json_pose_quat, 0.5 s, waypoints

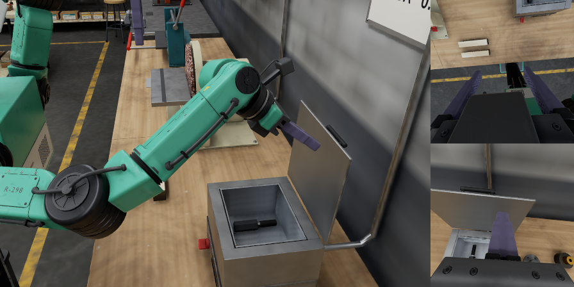R 695 -164 421, 78 1 -62, 1 -100 0, 0. L 374 113 572, 0 0 -100, 0 -100 0, 80. Camera 414 -746 792, 13 85 -52, 99 -15 0
{"right": {"position": [0.695, -0.164, 0.421], "rotation": [0.001, -0.900, -0.006, -0.436], "gripper": 0.000}, "left": {"position": [0.374, 0.113, 0.572], "rotation": [0.000, -1.000, 0.000, 0.000], "gripper": 0.080}}

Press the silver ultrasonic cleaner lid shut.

{"right": {"position": [0.756, -0.184, 0.442], "rotation": [-0.001, -0.882, -0.008, -0.471]}, "left": {"position": [0.375, 0.113, 0.571]}}
